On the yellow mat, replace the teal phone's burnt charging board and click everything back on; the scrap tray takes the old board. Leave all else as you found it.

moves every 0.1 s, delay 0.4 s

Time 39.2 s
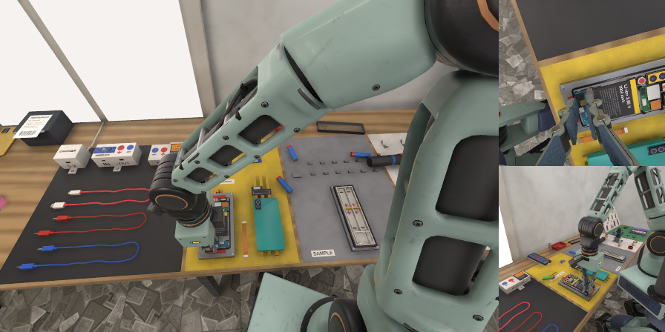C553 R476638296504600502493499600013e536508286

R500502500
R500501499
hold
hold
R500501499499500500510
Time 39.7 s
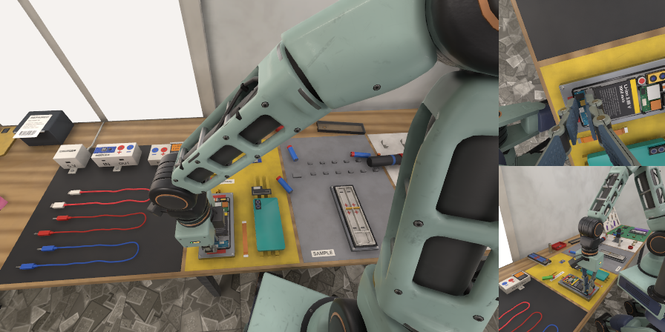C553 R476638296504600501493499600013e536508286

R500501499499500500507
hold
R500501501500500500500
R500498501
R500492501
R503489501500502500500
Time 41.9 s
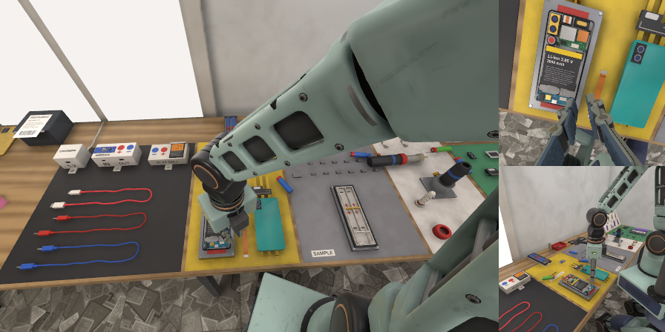C553 R491633300500600500587500549017e538500263

R506509502
R502508501
hold
hold
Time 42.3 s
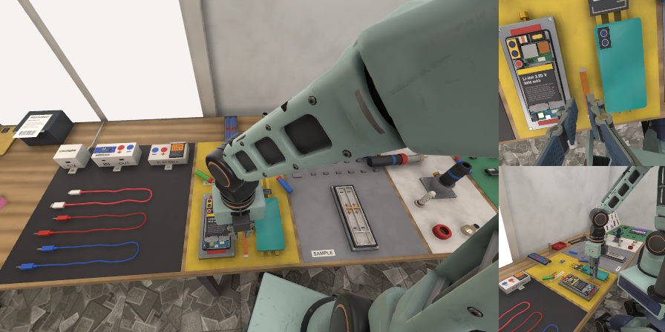C553 R495634301500600501599500511017e537499259

hold
hold
R500508499e505503514
R500515499499500501500e506505524
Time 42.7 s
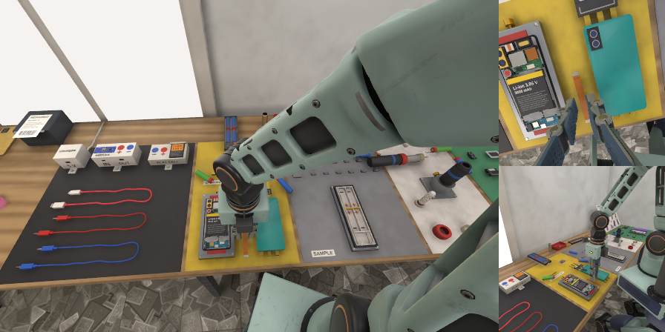C553 R497637302500600501600500506017e538500262

R500515500e503506522
R500512499500500500500
R500507500
hold
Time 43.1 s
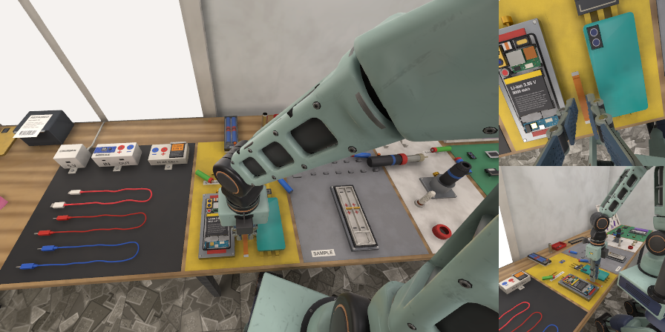C553 R497639302500600501600500506017e539500265

hold
R500501500500500500491
hold
hold
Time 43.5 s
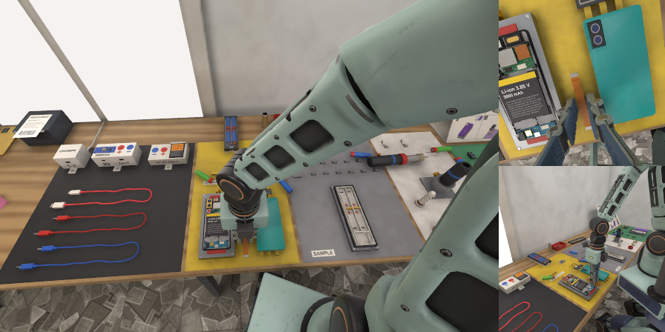C553 R497643302500600501600500506017e539502272

hold
hold
R500500500500500500496
hold
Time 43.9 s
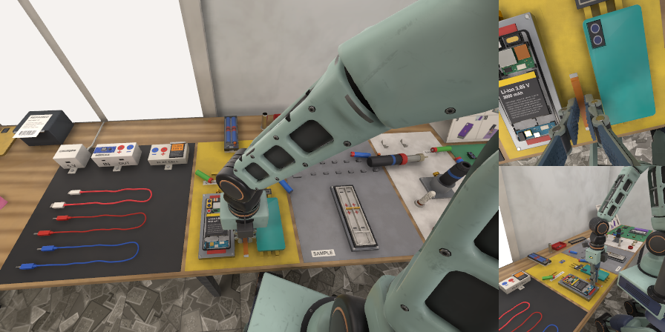C553 R497643302500600501600500506011e539502272

hold
R500494501
R500487501
R499482501
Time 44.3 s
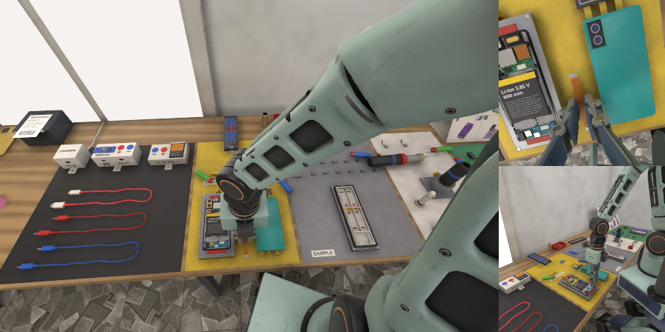C553 R497643302500600501600500506011e539502272

R497480502
R488484505
R478489509
R472496512
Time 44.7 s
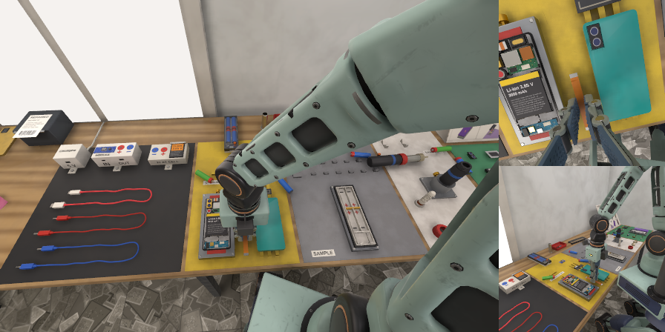C553 R497639302500600501600500506011e540501268

R469501513
R476506510
R486507506
R495504502
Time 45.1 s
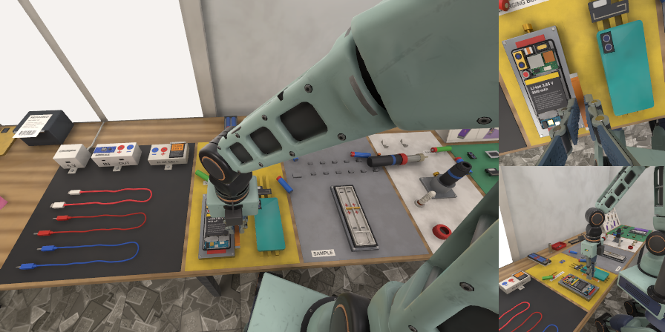C553 R490633305500600500600500506011e539500264

hold
hold
R500500500
hold
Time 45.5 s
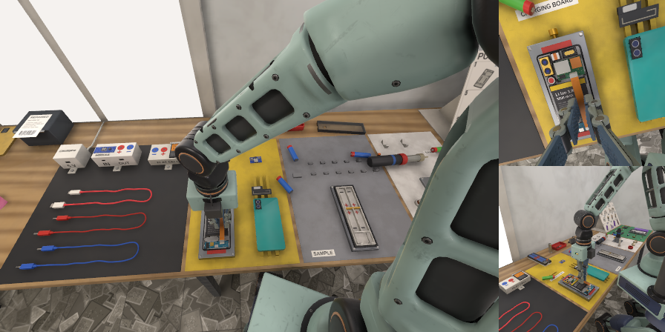C553 R482635308500600500600500506011e537504278

R500502500
R500504500
R500504500
R500503500
hold
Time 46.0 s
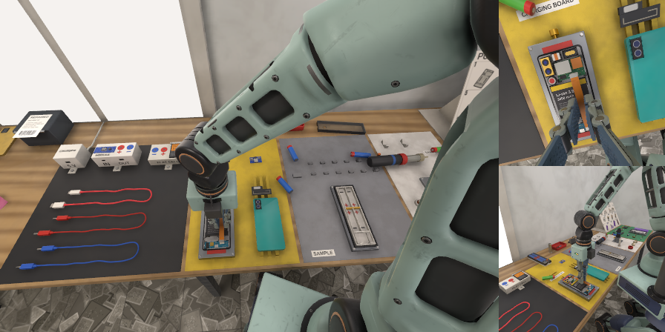C553 R482635309500600501600500506011e537504278

R500501500500500500510
R500500500500500500506
R500500500
hold
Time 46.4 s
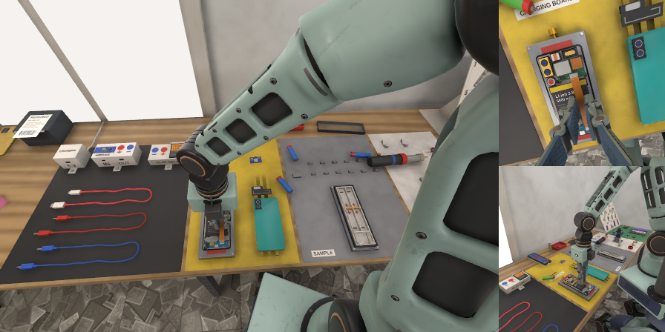C553 R482637309500600501600500506011e536505279

hold
R500498500
R500496500
hold
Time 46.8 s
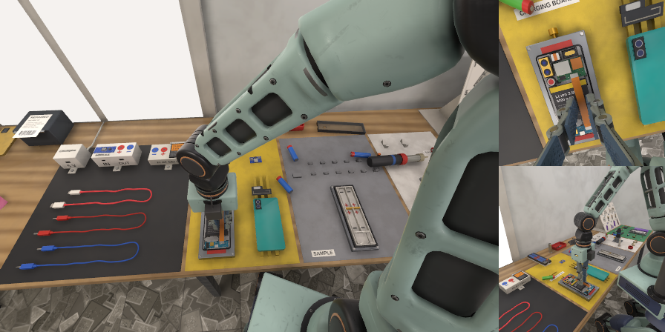C553 R482637309500600501600500506017e536505279

R500499500
R500500500500500500483
hold
hold
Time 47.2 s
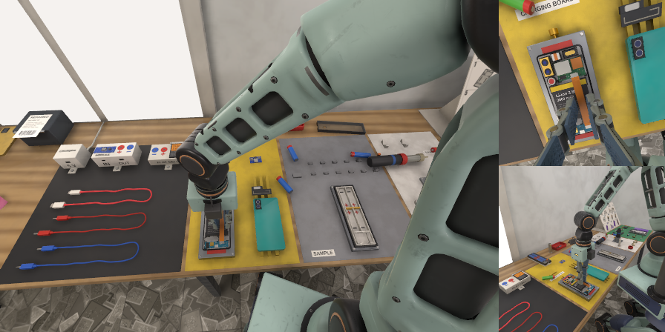C553 R482636309500600501600500506017e537504278

hold
hold
hold
R500501500
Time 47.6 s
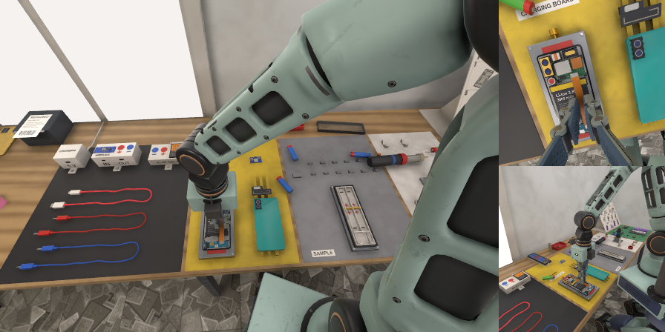C553 R482636309500600501600500506000e537504278

R500503500
R500506500
R500507500
R500506500
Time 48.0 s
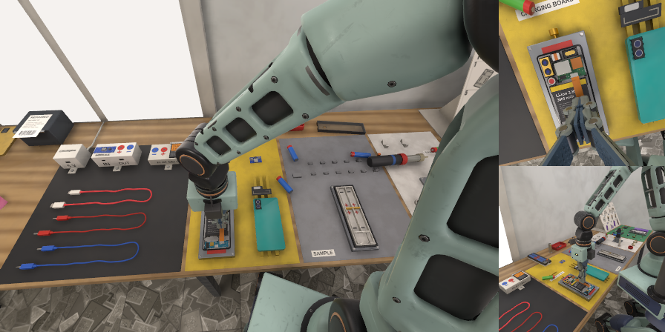C553 R482636309500600501600500506000e537504278

R500506500
hold
hold
R500503500
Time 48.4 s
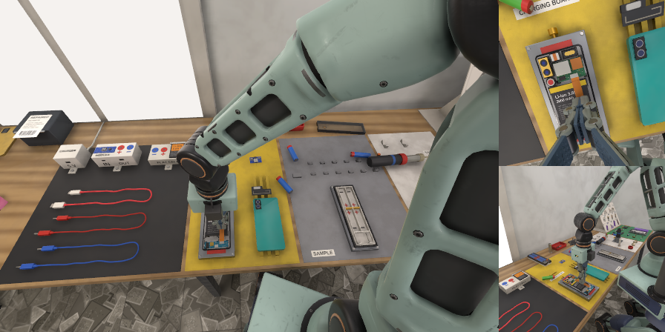C553 R481637309500600501600500506000e536505280

R500500500
hold
R500500500
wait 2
R501496501e504499499
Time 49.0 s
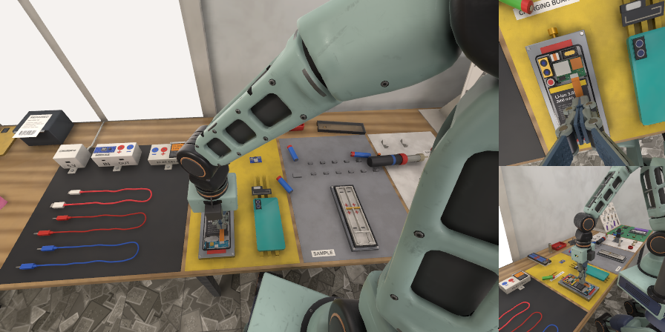C553 R482637309500600501600500506000e536505279

R503491503
R510489510502501500500
R518491519504501500500
R526494526507500500500
R531497531509500501540
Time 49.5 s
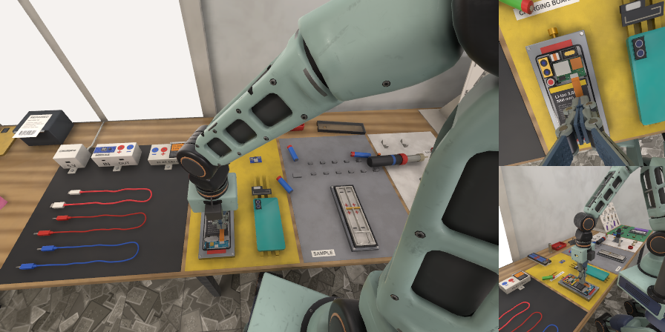C553 R482636309500600501600500506000e537505279

R534499533509500501540
R535501534509500500540
R531504531509500500540
R527506528509500500540
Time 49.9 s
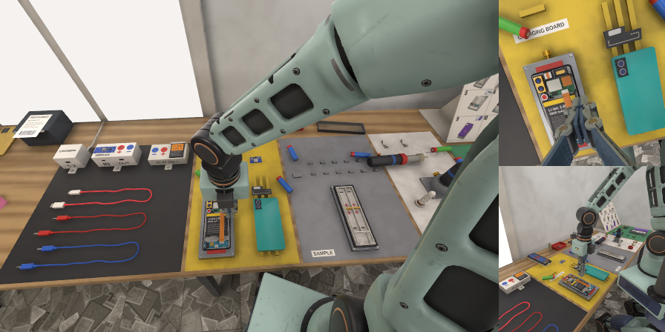C553 R489633316500600507600500506000e540502273

R518508518505500500531
R509509510
R503506504501500499500
hold
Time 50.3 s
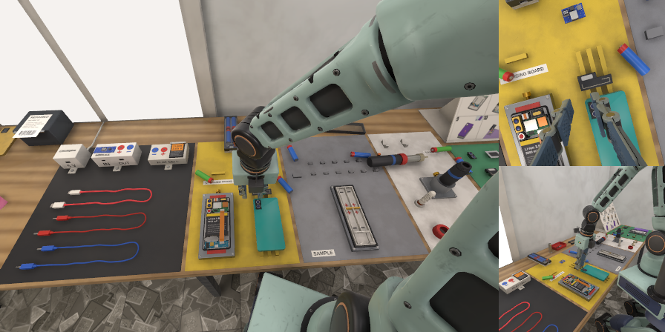C553 R504633331498598520600500506039e542501269

hold
hold
R501504499
R502509498
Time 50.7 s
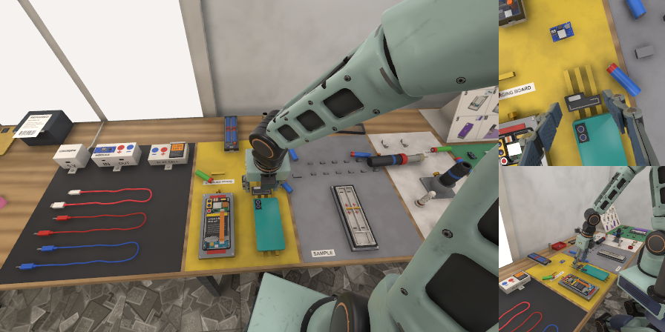C553 R510636336499597524600500506070e544502272

R501510499
R500508501499499500500
hold
R500501500500500500500
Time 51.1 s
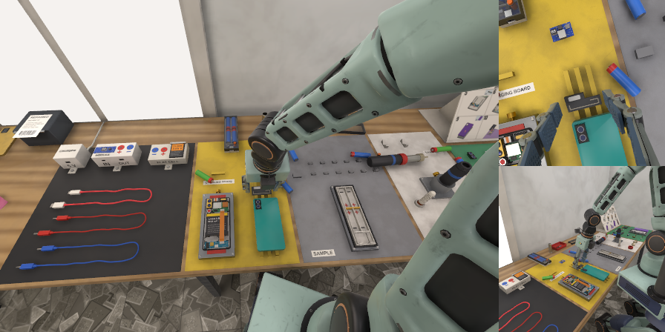C553 R510638336499597525600500506070e543503274

R500500500
hold
R500500500500500500477
hold
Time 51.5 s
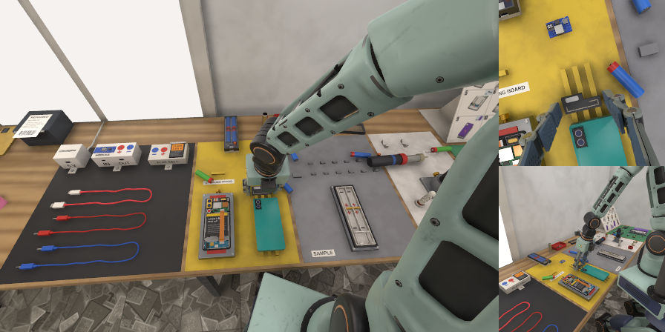C553 R510640336499597524600500507070e543503276

hold
hold
hold
hold
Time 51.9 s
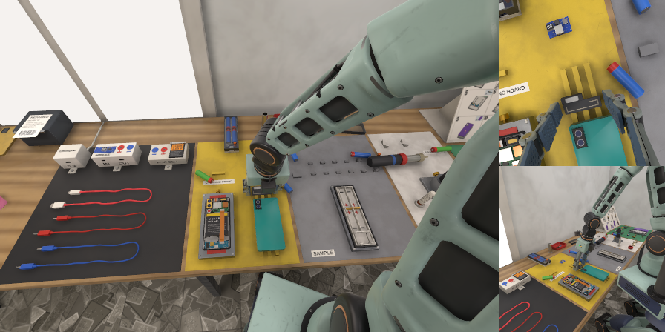C553 R510640336499597524600500506070e543503276

hold
hold
R500493500
R499485499
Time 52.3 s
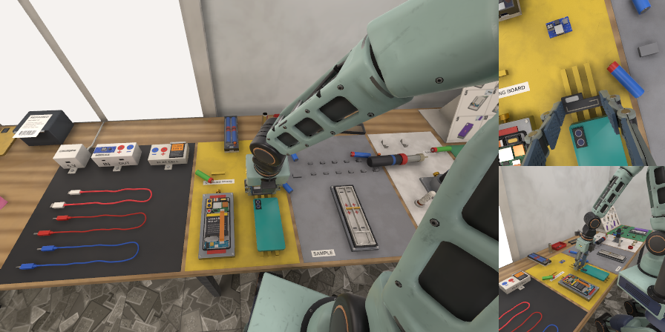C553 R510640336499597524600500506059e543503276

R495480494
R489480487499500500500
R481485476496500500500
R473491466493500499500
